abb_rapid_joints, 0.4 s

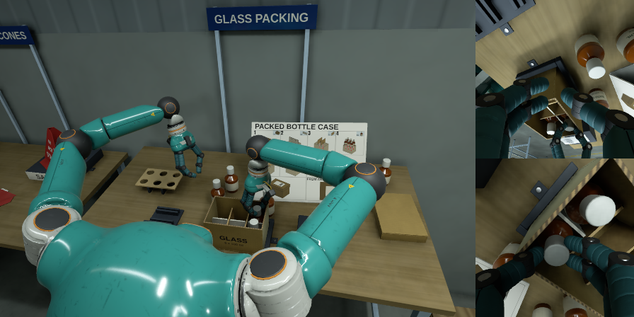R joints 91 51 -74 104 94 -85 -67, 436 -98 967, 0 4 -100, -75 66 2, 21, tips 0 -19 146, 12 18 147, -12 19 147. L joints 91 56 -68 82 -65 88 21, 490 137 1037, -16 -32 -93, 90 -44 -1, 13, tips 0 15 145, 12 -14 147, -12 -14 147. Torso joints 485. Base. Camera -282 -295 1681, 78 27 -57, 29 -96 -6
T_ROB_R: MoveAbsJ [90.7,50.8,-74.1,103.9,93.5,-84.7,-66.8], vmax, fine, tool0;
T_ROB_R: g_MoveTo 20.7;
T_ROB_R: Set_thumb [0.0,-19.4,145.6];
T_ROB_R: Set_index [11.5,18.0,146.7];
T_ROB_R: Set_middle [-11.5,18.9,147.0];
T_ROB_L: MoveAbsJ [91.0,55.9,-68.3,82.2,-65.5,87.8,20.6], vmax, fine, tool0;
T_ROB_L: g_MoveTo 12.7;
T_ROB_L: Set_thumb [0.0,15.5,145.3];
T_ROB_L: Set_index [11.5,-14.4,146.5];
T_ROB_L: Set_middle [-11.5,-14.3,146.6];
Set_torso [484.5];
Set_base [0.0,0.0,0.0];

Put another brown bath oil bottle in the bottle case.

T_ROB_R: MoveAbsJ [91.6,51.2,-73.5,104.2,94.6,-85.7,-66.6], vmax, fine, tool0;
T_ROB_R: g_MoveTo 23.1;
T_ROB_R: Set_thumb [0.0,-19.7,144.8];
T_ROB_R: Set_index [11.5,19.4,146.3];
T_ROB_R: Set_middle [-11.5,20.3,146.8];
T_ROB_L: MoveAbsJ [91.0,56.0,-68.2,82.4,-65.5,87.9,20.7], vmax, fine, tool0;
T_ROB_L: g_MoveTo 13.0;
T_ROB_L: Set_thumb [0.0,15.6,145.3];
T_ROB_L: Set_index [11.5,-14.5,146.5];
T_ROB_L: Set_middle [-11.5,-14.4,146.6];
